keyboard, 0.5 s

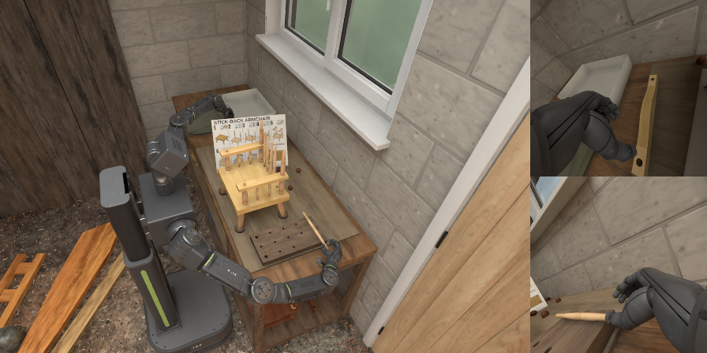R 299 1173 831, -29 33 90, 89 -26 38, 24, tips 13 21 105, 18 58 105, 3 58 105, -10 58 102, -23 60 92. L -196 1072 1650, 14 98 -17, -39 -10 -92, 52, tips 13 -7 104, 17 -72 105, 3 -72 105, -10 -72 102, -23 -74 92. Base. Camera 1243, 1 68 73, 100 -2 0

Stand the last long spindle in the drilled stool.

R> f14 s2
